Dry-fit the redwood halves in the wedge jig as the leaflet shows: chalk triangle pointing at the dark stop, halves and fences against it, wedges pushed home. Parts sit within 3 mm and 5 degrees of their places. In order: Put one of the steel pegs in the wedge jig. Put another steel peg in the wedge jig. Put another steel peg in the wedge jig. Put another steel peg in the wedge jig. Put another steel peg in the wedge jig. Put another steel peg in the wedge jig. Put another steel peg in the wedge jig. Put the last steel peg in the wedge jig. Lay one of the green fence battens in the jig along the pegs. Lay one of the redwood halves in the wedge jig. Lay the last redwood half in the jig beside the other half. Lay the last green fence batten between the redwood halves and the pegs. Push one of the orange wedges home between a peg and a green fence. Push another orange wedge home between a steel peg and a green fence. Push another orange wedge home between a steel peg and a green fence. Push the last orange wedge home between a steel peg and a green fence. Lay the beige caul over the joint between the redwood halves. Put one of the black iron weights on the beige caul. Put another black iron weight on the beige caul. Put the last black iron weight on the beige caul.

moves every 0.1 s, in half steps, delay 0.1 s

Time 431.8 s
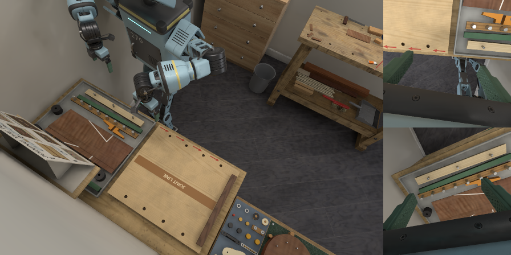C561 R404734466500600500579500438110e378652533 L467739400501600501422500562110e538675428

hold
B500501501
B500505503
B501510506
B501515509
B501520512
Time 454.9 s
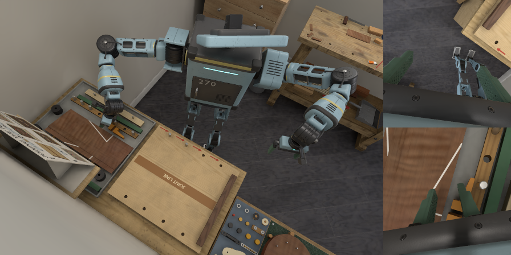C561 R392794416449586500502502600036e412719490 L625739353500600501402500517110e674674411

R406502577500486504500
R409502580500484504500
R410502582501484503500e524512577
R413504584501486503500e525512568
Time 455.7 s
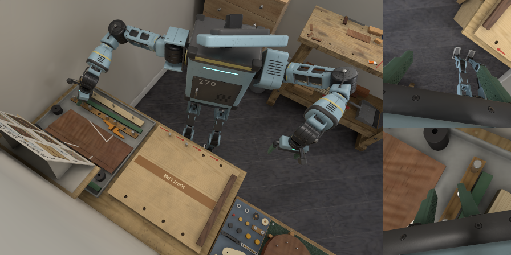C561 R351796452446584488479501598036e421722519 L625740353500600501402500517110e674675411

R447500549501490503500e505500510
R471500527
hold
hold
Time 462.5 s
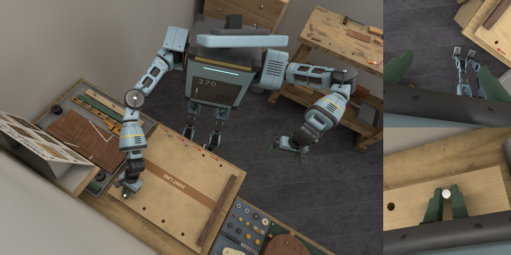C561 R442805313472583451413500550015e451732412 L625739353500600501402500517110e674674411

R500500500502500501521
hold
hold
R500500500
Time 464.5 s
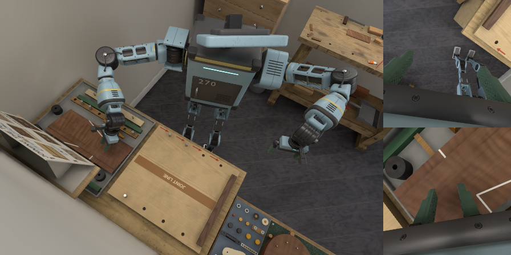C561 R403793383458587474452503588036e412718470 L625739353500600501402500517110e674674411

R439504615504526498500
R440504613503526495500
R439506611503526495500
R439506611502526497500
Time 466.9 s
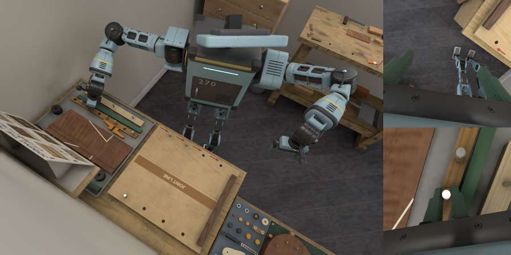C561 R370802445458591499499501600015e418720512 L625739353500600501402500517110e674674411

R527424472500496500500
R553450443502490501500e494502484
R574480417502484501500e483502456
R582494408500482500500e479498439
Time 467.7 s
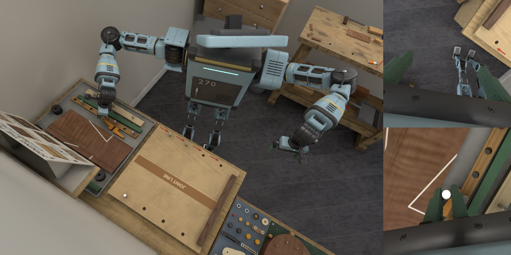C561 R397788415458591492481500598015e412718491 L625739353500600501402500517110e674674411

R586500410500482500500
R589500412500482500500
R594498415500482500500e507492400
R599498423500480500500e515490403
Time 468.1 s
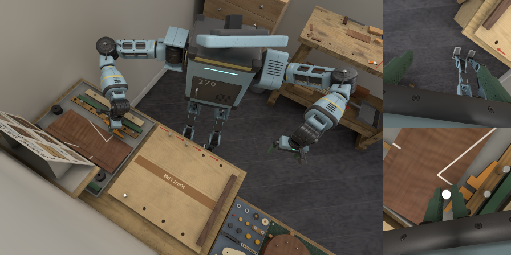C561 R417788396460591486467500595015e412717470 L625739353500600501402500517110e674674411

R603498428500480500500e521492404
R606500437500480500500e527496406
R609504444500480500500e532500409
R614502452498480499500e536502414
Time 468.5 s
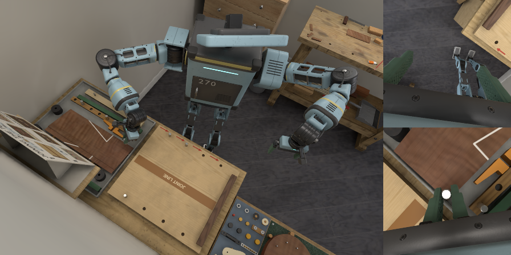C561 R440789381462590481453499588015e418716448 L625740353500600501402500517110e674674411

R618500459498480499500e544502416
R620504472500480500500e549504420
R623500479500480500500e554504423
R623506489501480498500e557508425
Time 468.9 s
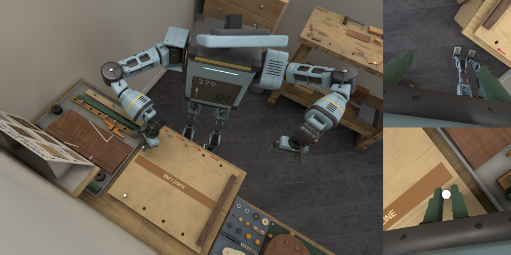C561 R467789373466590474441500580015e429717430 L625739353500600501402500517110e674674411

R625504494501482498500e562508428
R624504503500482500500e569508433
R624504510500482500500
R623506515500482500500
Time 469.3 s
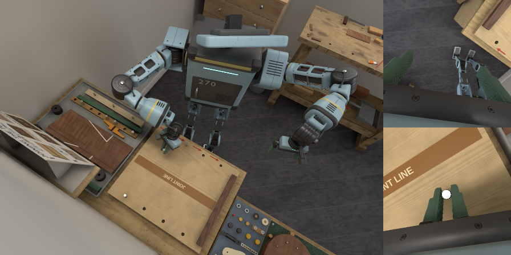C561 R494790372470591470430500571015e444719415 L625739353500600501402500517110e674674411

R623504515500482500500
R623504515500480500500
R623504515498480499500
R622506516498482499500e600510462
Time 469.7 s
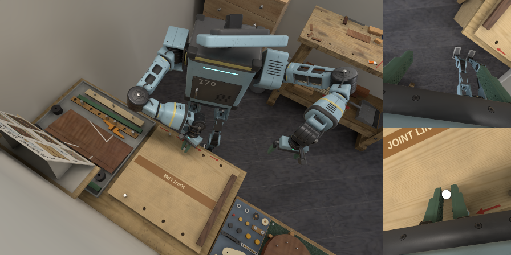C561 R522791376474591466420500560015e464722404 L625739353500600501402500517110e674674411

R618508516501484498500
R591516510501486498500
R558524506500490500500
R526520504
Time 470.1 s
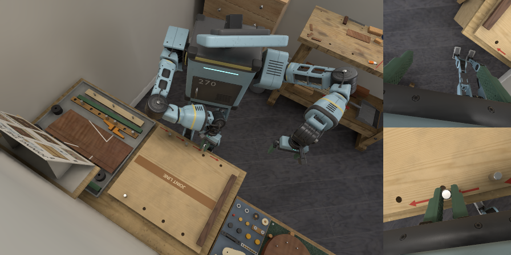C561 R544794379478591464414500551015e482726399 L625739353500600501402500517110e674674411

hold
R500500500
hold
R499500497
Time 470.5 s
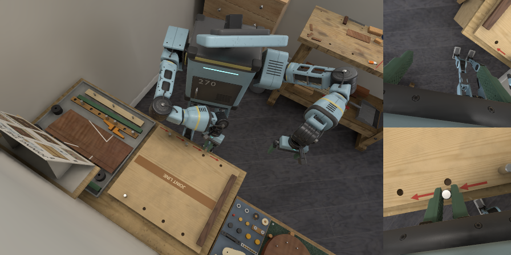C561 R546796379479591463413500550015e483726399 L625739353500600501402500517110e674674411

R491508485
R483518475
R485522479
R493520488
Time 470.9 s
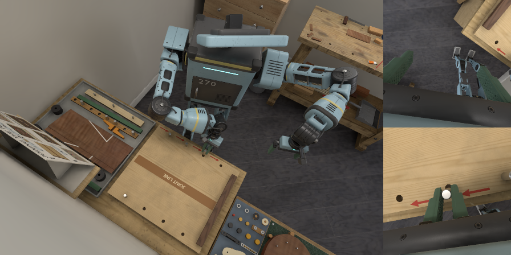C561 R544799375479591464413500550015e481728399 L625739353500600501402500517110e674674411

R497518498
R500520500
R500524500
R500526500
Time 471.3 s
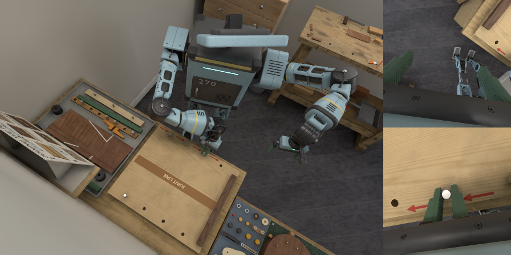C561 R543803375479591463413500550015e481730400 L625739353500600501402500517110e674674411

R500516500
hold
R500502500
hold
R500502500500500500521
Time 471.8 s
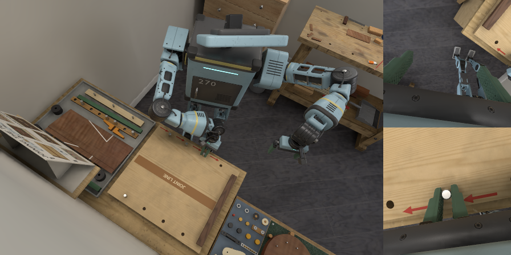C561 R543805375479591463413500550015e482732400 L625739353500600501402500517110e674674411

hold
hold
hold
R500492500
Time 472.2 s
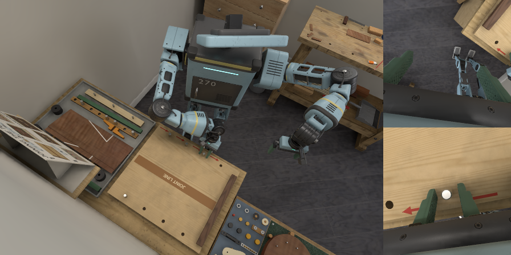C561 R543806375479591463413500550036e482732400 L625739353500600501402500517110e674674411

R497464501
R486438500500504500500
R440448502498514503500
R394470503493524507500e429470514
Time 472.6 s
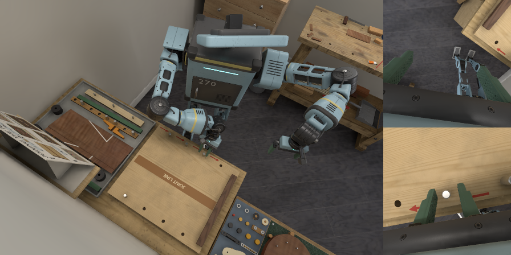C561 R538796375476590463416500554036e476726400 L625739353500600501402500517110e674674411

R372486504492528509500
R368492506494530510500
R367496512494530510500
R369496519492530512500
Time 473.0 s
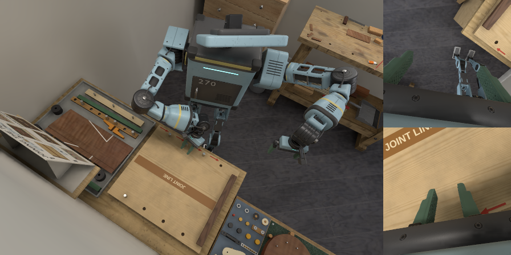C561 R509794376462586465430498571036e457722407 L625739353500600501402500517110e674674411

R370498529492530512500
R373500535494528510500e422490552
R375502544495526508500e422488559
R379502549495524508500e425492569
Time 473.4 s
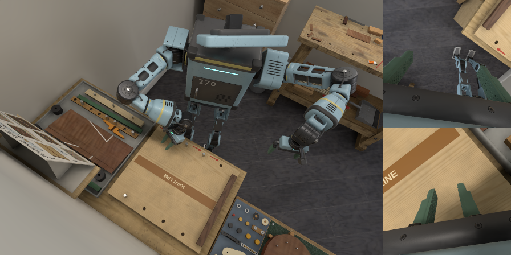C561 R481794384449581470447498585036e439720419 L625739353500600501402500517110e674674411

R380504554495524508500e428496575
R382504558495524508500e433496583
R383508561495524508500e437500588
R388504557495524508500e445498590
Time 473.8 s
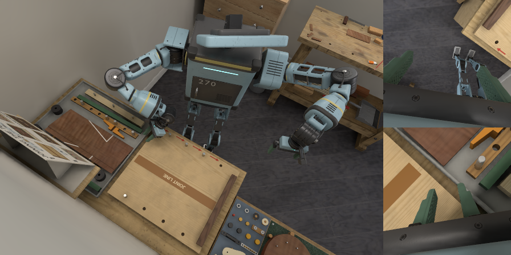C561 R454794396440576477463499593036e424719437 L625739353500600501402500517110e674674411

R407506550496520507500e459500579
R430502536496514507500
R463502521498508503500
hold
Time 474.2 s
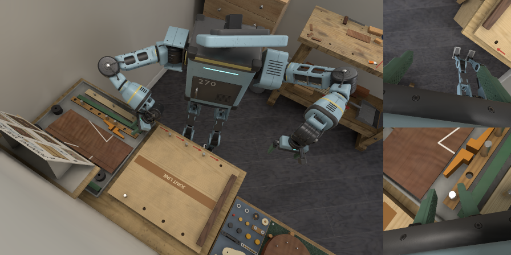C561 R439796405435573482474501597036e417719451 L625739353500600501402500517110e674674411

hold
hold
R500520500
R500542500
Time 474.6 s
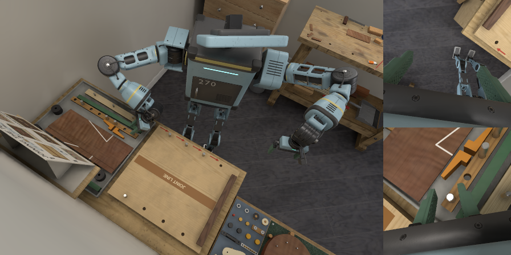C561 R439797405434573482474501597036e417720451 L625739353500600501402500517110e674674411

R500548500
R501540498500500500464
R503524499
hold
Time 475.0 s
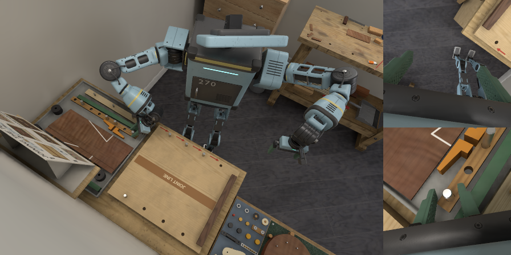C561 R439806404434573482474501597023e419724448 L625739353500600501402500517110e674674411

R499500502
hold
hold
R500494500
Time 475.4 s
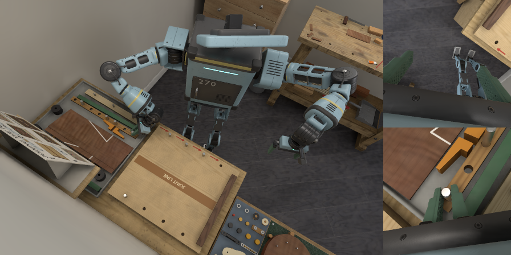C561 R439806405434573482474501597015e419724448 L625739353500600501402500517110e674674411

R500470500
R502442497500498500500
R507424478500494500500e495462508
R513424454500486500500
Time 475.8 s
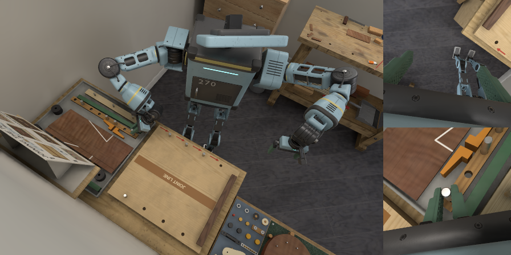C561 R439795403435573480472501596015e417719451 L625739353500600501402500517110e674674411

R525450416500474500500
R534480384501464503500
R538494370499460502500
R541496369498460499500e534486439
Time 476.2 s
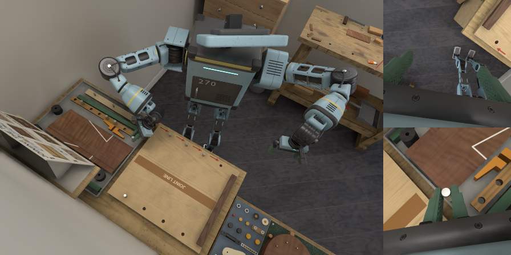C561 R446788380441573466450500586015e422715440 L625740353500600501402500517110e674674411

R541498372500460500500e538486441
R541500369500458500500e540494445
R542504370498458499500e541500448
R541508372498458499500e542504449
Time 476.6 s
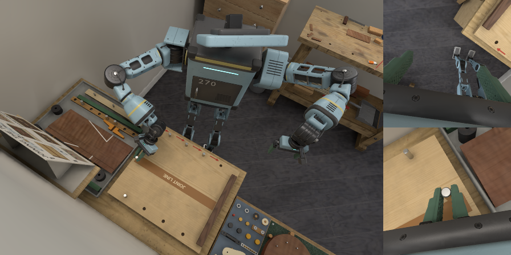C561 R455788352454573450426500567015e431713428 L625739353500600501402500517110e674674411

R542508370500458500500e547508449
R544508371498458499500e552512448
R543510373498458499500e558516449
R540514381500460500500e563522450
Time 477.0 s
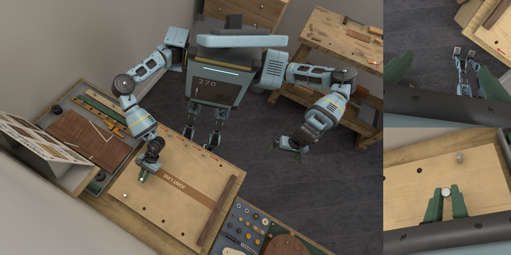C561 R465790323472574438409500541015e443716416 L625739353500600501402500517110e674674411

R530520408497470501500e556526460
R520532442497480501500
R509520470
R501508491500498500500
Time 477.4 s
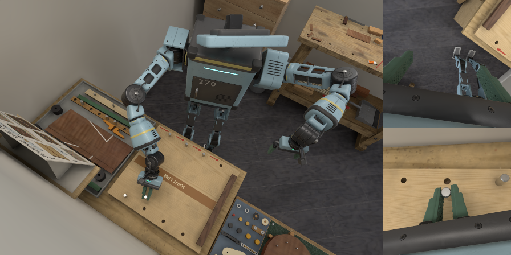C561 R470795309482573434403500526015e452721409 L625739353500600501402500517110e674674411

hold
hold
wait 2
R499500502
hold
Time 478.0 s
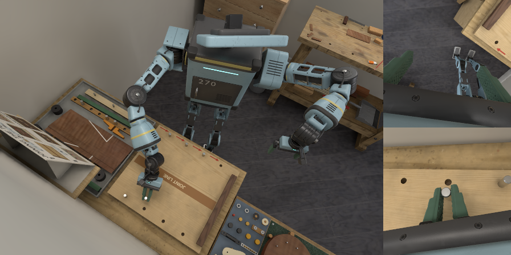C561 R470795309482573434403500526015e453721409 L625739353500600501402500517110e674674411

hold
hold
R493508474
R486516451
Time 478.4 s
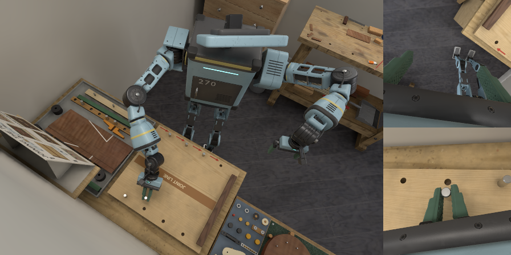C561 R469796307482573434403500526015e454722408 L625739353500600501402500517110e674674411

R488518452
R491516466
R496518483
R499522494
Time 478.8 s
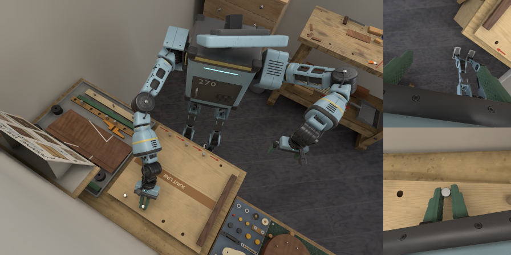C561 R467800299482573434403500526015e463729405 L625739353500600501402500517110e674674411

R500528500
R499530502
R500520500
hold
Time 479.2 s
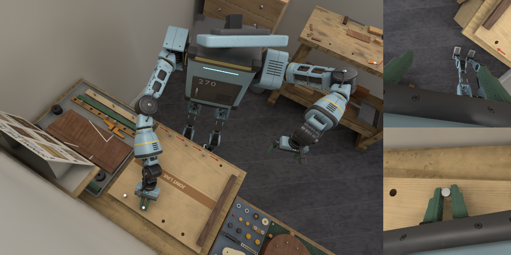C561 R467805299482573434403500526015e466733405 L625740353500600501402500517110e674674411

hold
hold
R499500502500500500521
hold
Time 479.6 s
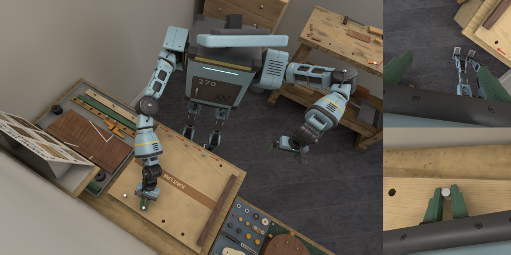C561 R467805299482573434403500526016e466733405 L625739353500600501402500517110e674674411

hold
R500500500
R500496500
R499468502
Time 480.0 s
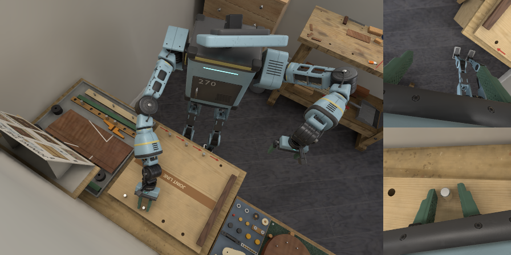C561 R467805299482573434403500526036e465733405 L625739353500600501402500517110e674674411

R493440507500502500500
R472446537501506498500
R450474570504510498500e413448540
R434490588504512498500e406456554
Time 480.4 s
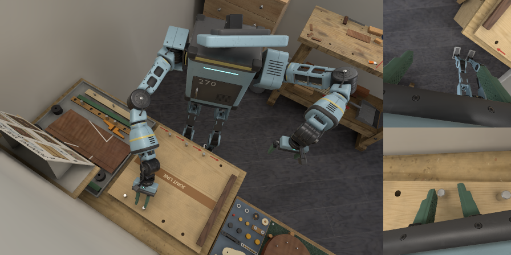C561 R461795307480574435405500530036e452722410 L625740353500600501402500517110e674674411

R428496599501514498500e409468565
R424498604501516498500
R424498604504516498500
R424500604504514498500
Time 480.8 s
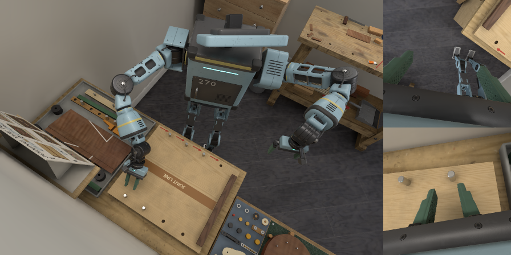C561 R445794329474575439409501541036e433716425 L625739353500600501402500517110e674674411

R424500604504514498500
R424500604504516498500
R424498604504516498500
R424500604504516498500
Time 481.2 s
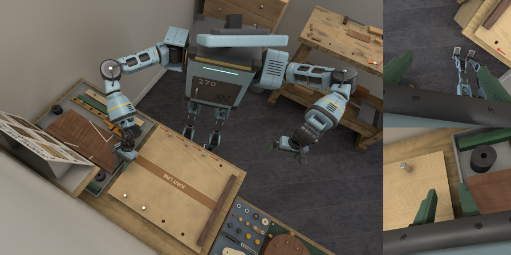C561 R428793352468576444414502551036e419715446 L625739353500600501402500517110e674674411

R426500602504514498500
R426502602504514498500
R426502602503516499500
R427500600501516498500
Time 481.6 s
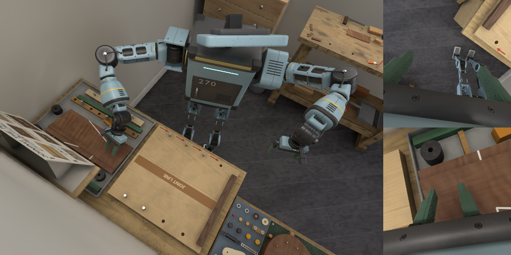C561 R412793374463578449420502560036e412716469 L625739353500600501402500517110e674674411

R427500603502514497500
R427502603504514498500
R426504602503516499500
R426504602503516499500
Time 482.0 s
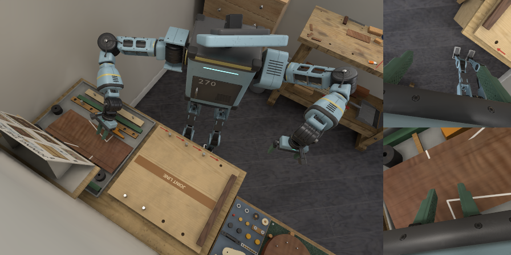C561 R394794400458579456429502570036e412719492 L625739353500600501402500517110e674674411

R426504602504516498500
R427504603504516498500
R427504603501514498500e528512579
R426504602503514499500e529512570
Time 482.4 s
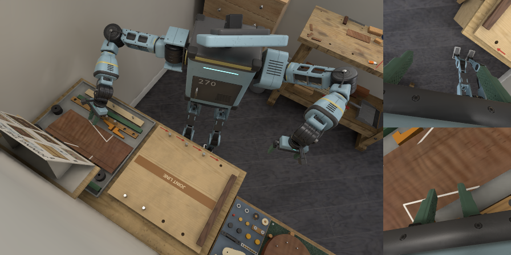C561 R379794420456581461436501577036e417721511 L625739353500600501402500517110e674674411

R426504602503516499500
R427502600501516498500
R428506601504514498500e523496543
R437504588503512499500
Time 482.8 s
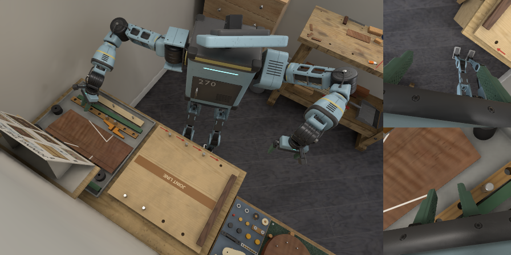C561 R363795442453582468445501584036e423721523 L625739353500600501402500517110e674674411

R450502570501510498500
R471502541501508498500
R490500515
hold
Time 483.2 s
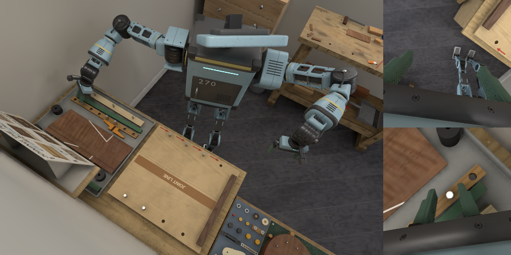C561 R356796452452583471450501587036e424720525 L625739353500600501402500517110e674674411

hold
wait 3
R501500498
hold
R501500498
